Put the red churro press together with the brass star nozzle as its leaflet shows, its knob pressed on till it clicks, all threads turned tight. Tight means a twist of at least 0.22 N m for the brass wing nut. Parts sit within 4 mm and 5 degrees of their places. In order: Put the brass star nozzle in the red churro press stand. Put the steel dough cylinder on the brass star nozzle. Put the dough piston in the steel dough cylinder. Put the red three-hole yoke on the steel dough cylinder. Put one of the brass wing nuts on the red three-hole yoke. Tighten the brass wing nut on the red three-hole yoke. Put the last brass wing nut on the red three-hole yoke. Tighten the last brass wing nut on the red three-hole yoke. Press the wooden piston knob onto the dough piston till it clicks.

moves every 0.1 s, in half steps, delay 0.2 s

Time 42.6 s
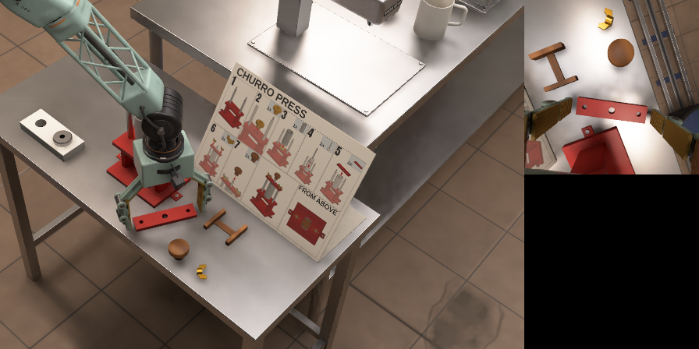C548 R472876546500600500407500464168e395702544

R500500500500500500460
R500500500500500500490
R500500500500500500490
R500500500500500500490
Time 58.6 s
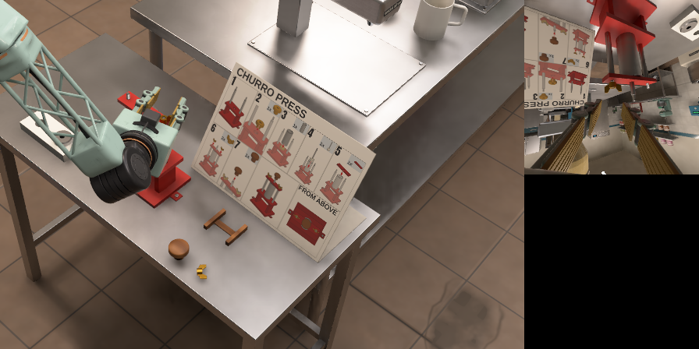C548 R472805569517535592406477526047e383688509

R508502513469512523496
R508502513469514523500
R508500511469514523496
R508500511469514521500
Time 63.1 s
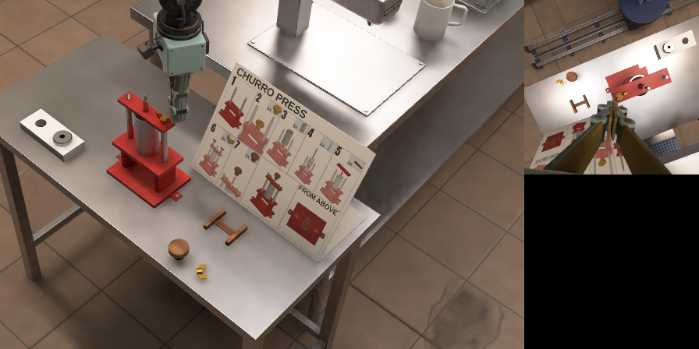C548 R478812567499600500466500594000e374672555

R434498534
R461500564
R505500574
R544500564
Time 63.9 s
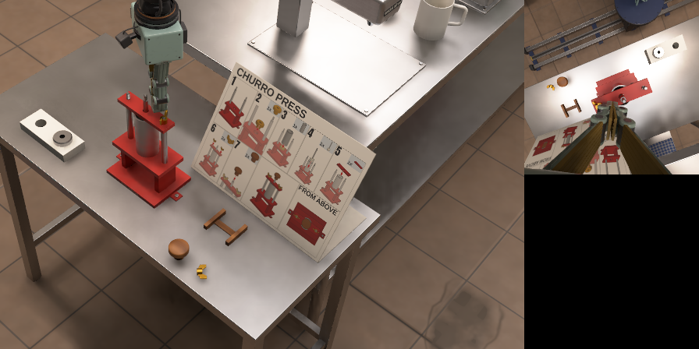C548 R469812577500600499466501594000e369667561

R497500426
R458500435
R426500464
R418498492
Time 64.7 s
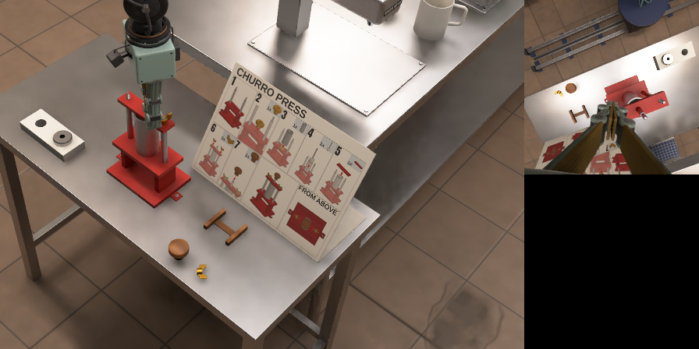C548 R464812564502600501466500594000e365662554

R574504536
R582502508
R566502464
R541502435
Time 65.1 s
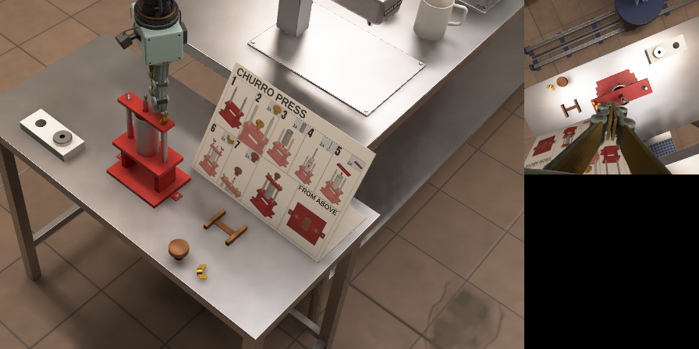C548 R469813577500600499466501594000e369667561

R497500426
R458500435
R426498464
R418498492
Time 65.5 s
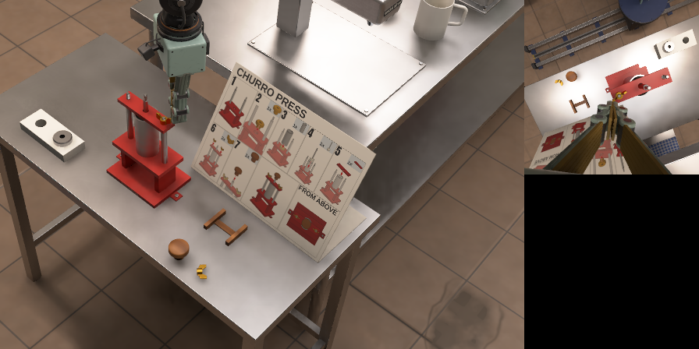C548 R478813567499600500466500594000e375673555

R434500534
R461500562
R505500574
R543500562
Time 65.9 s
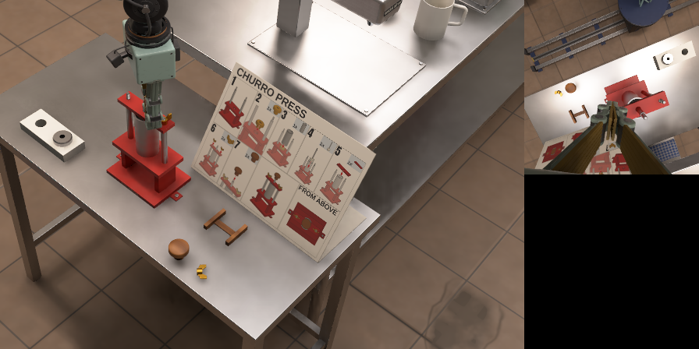C548 R464813564502600501466500594000e365662554

R574502536
R581504513
R556502496
R525500490
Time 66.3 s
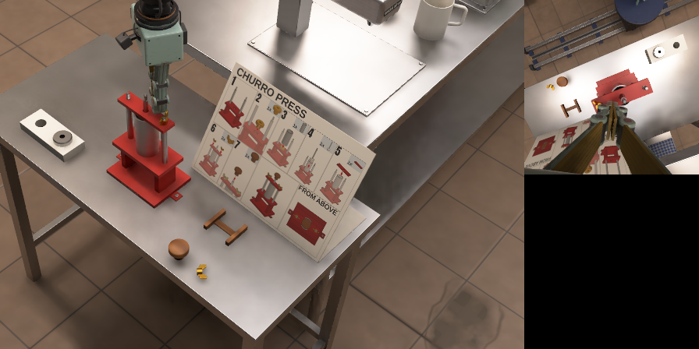C548 R469813576500600499466501594000e369668561

R503482492
R495470491502500498513
R474474475500500498500
R458488460
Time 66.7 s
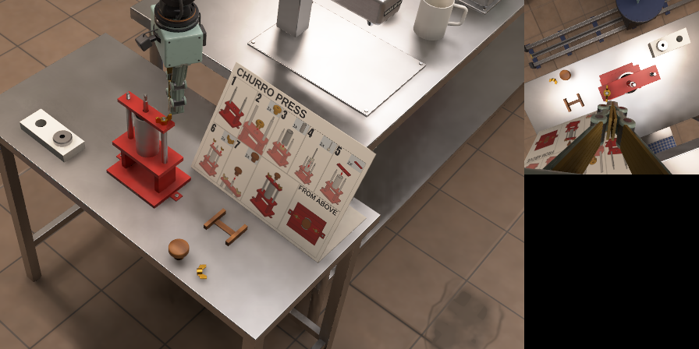C548 R476812575499600500466500594000e374672560

R465498467
R486498486
hold
hold
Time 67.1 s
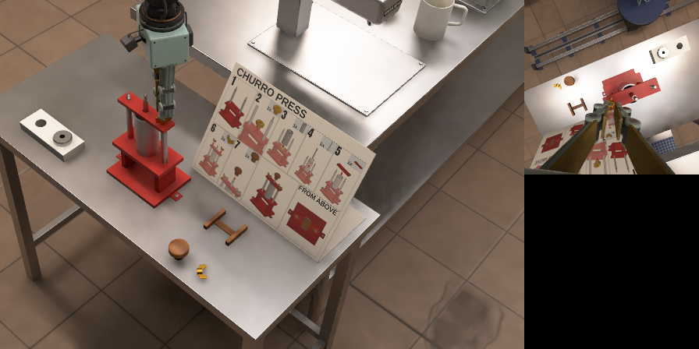C548 R470808569501600500466500594013e368665557

hold
R500502500
hold
hold
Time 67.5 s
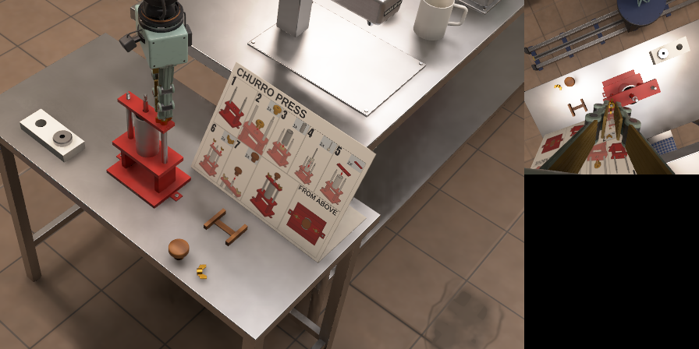C548 R470808569500600500466500594013e368666557

hold
R500514498
R502526498500506500500
R502524498500530500500
R500508500500556500500
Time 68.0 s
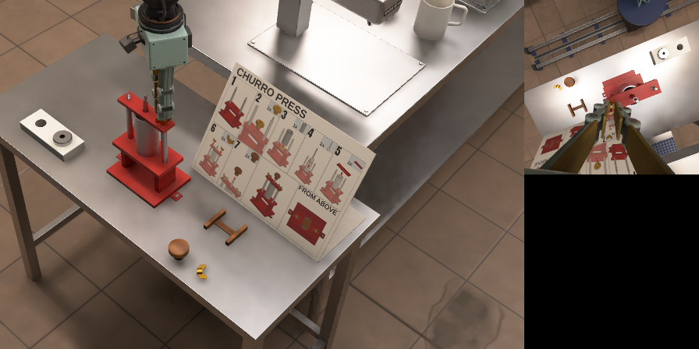C548 R470810569500600500466500594013e368666557

R498496500500568500500
R500498500500572500500
R500500500500572500500
R500500500500572500500
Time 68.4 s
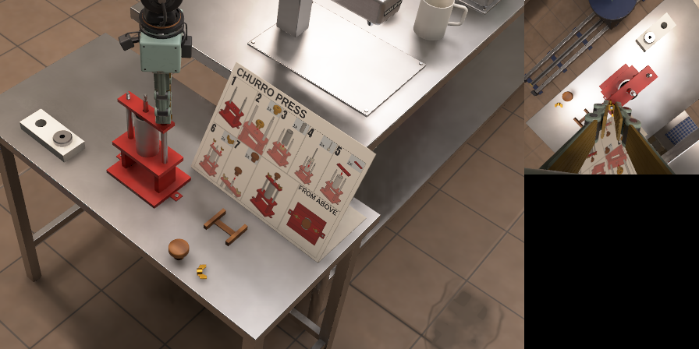C548 R470812569500600500504500600013e370667557

R500500500500572500500
R500500500500572500500
R500500500500572500500
R500500500500568500500
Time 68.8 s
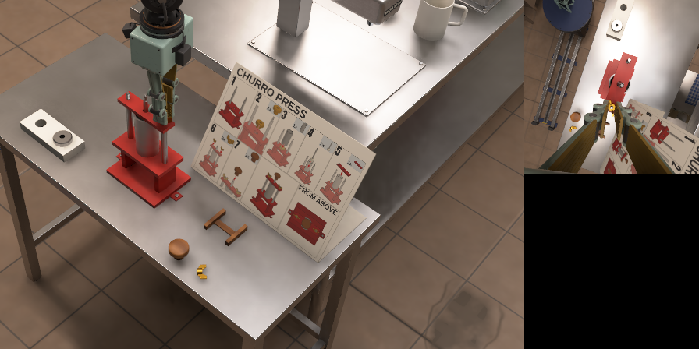C548 R470812569500600500553500585015e370667557

R500500500500546500500
R500500500500520500493
hold
hold
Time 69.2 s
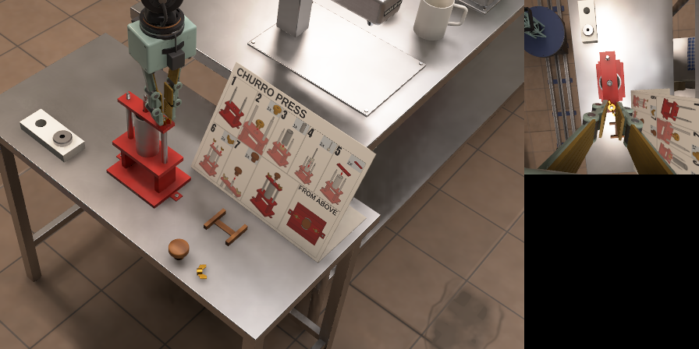C548 R470812569500600500580500560018e370667557

hold
R500500500500506500504
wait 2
R500500500500506500510
R500500500500506500508
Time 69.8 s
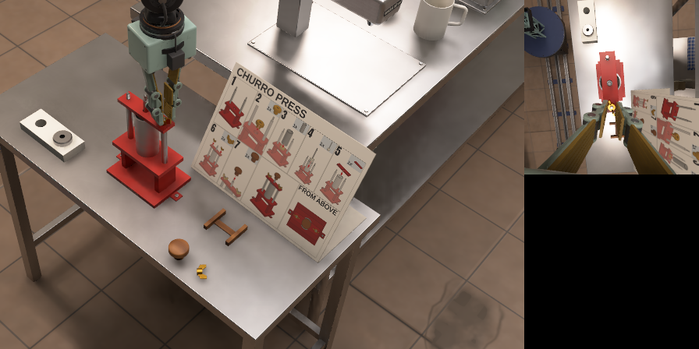C548 R470812569500600500580500560018e370667557

hold
hold
hold
hold
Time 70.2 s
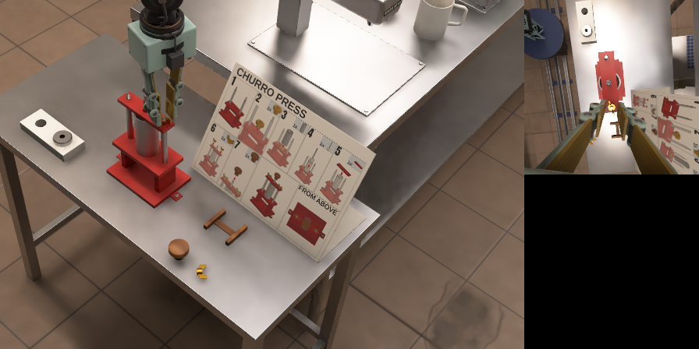C548 R470812569500600500581500558026e370667557

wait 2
R500486498
R501470496500498500500
R508460487500492500500
R517466475500488500500
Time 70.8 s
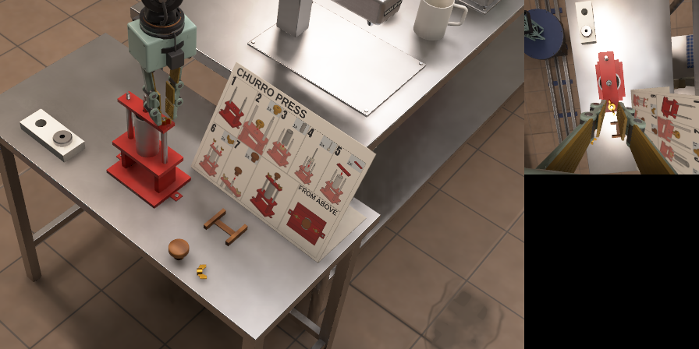C548 R470811569500600500581500558026e369667557

R525482462500482500500
R530496453500478500504
R536520438500472500500
R540540428500466500508
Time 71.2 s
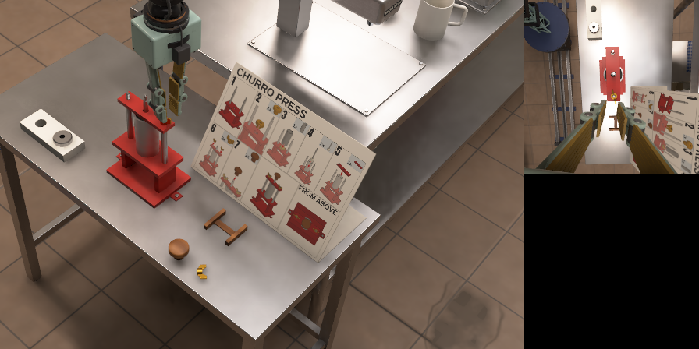C548 R474804563500600500575500566026e369666554

R541556419500462498500
R537566420500462498505
R535570422500464498500
R535574424498466498507
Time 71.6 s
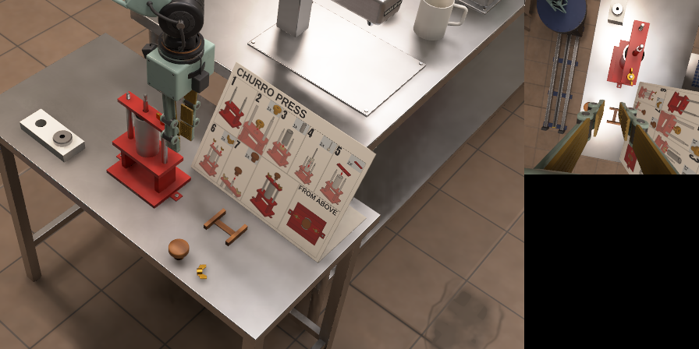C548 R482813549499600500557500582037e376673546

R534578426498468498500
R532580431497468496506
R531584433499470496500
R527586437499472496504
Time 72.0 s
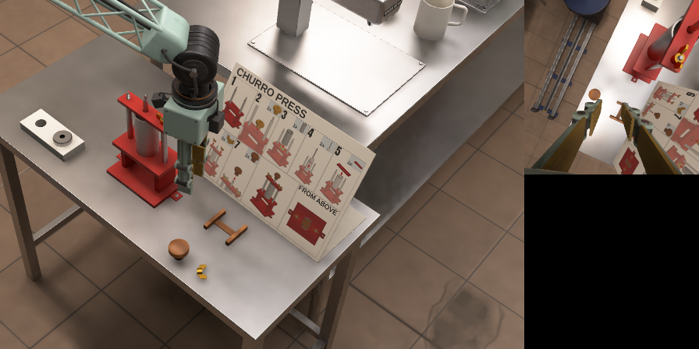C548 R488828533498600500535500594049e385686538

R523588436499472496500
R521586434497470496500
R521586432497468496500
R519584437497468496500
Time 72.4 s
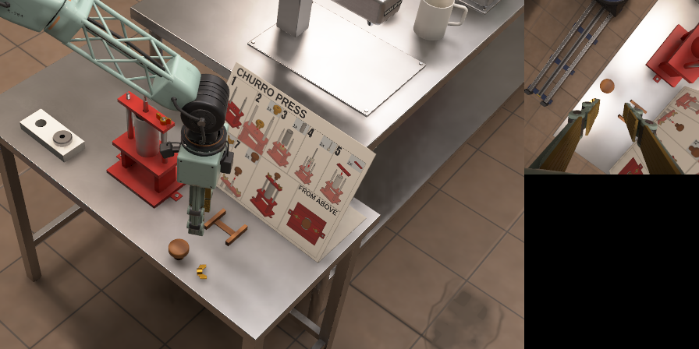C548 R494846520499600501514499599057e393699530

R513572450499474496500
R509556464499482496500
R506530483
R501512496498496498500
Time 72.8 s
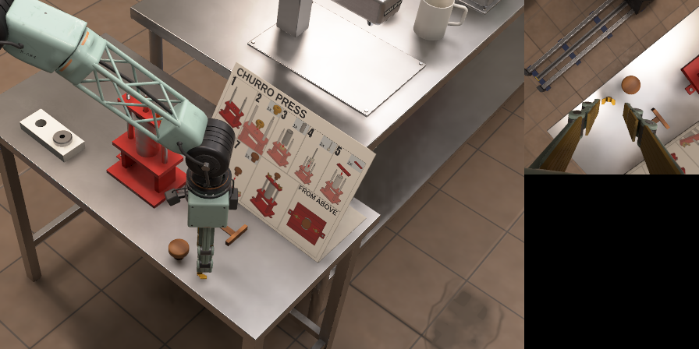C548 R497862508499600501494499600057e399712522

hold
R500498500
R500504500
R500516500
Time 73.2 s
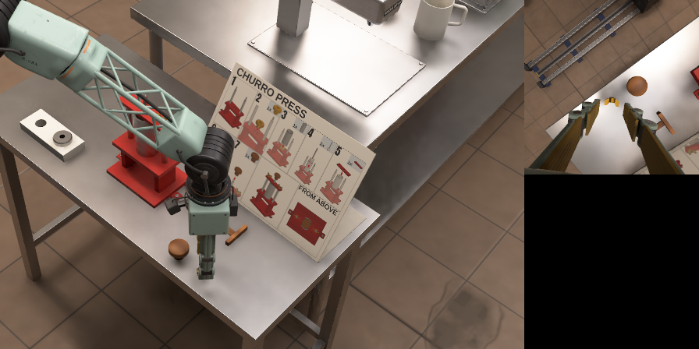C548 R497864507500600500491500600057e400715521

R498532502500496500500
R498540500
R498538500
R500522500
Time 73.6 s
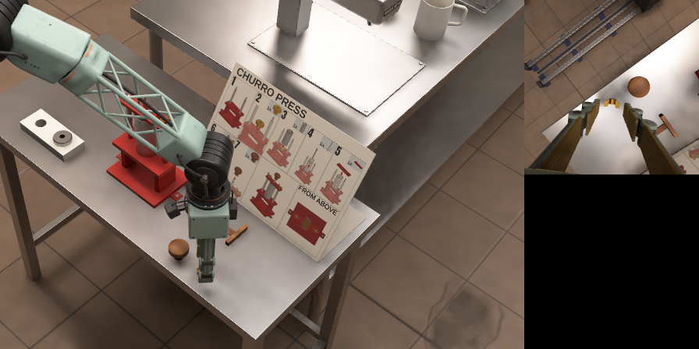C548 R497868507500600500489500599057e401717521

hold
R500498500
R500500500498500498460
R500502500498500498460
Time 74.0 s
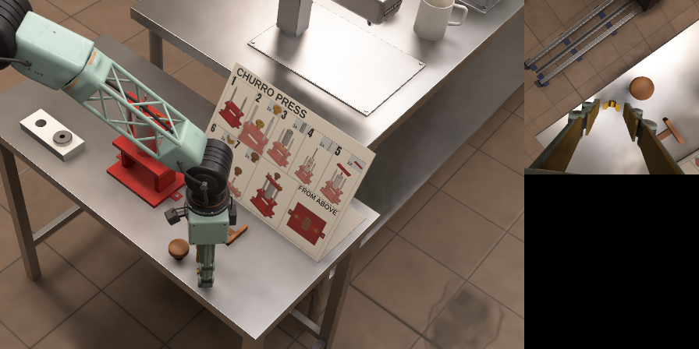C548 R497872507500600500489500599057e402720520

R500498500500500500460
R500500500500500500460
R500500500500500500462
hold
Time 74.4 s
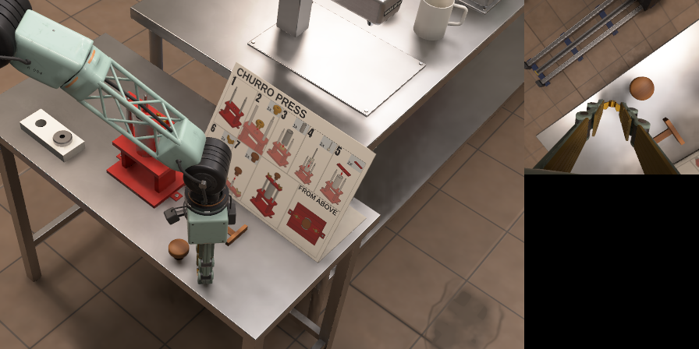C548 R497872507500600500489500599037e402719521

hold
hold
R498474502493506497500
R495446507487512492500
R486418518480518487500
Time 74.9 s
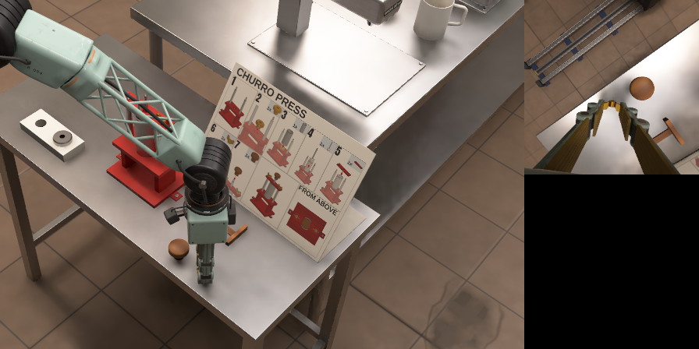C548 R497872507500600499489501599036e402719521

R478416527473520484500
R469416539471522484500
R465416550473524484500
R461422554475522483500
